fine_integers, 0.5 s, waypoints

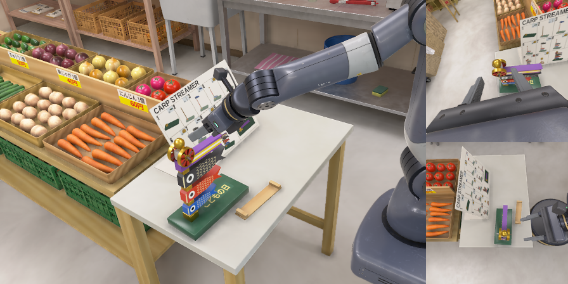R 553 200 369, 76 9 -64, 10 -99 -2, 63. Base. Camera -28 836 948, 53 -61 -59, -80 -60 -10
55305,19962,36898,-27930,-1323,-12987,6282,0,0,0

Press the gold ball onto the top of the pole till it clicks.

done
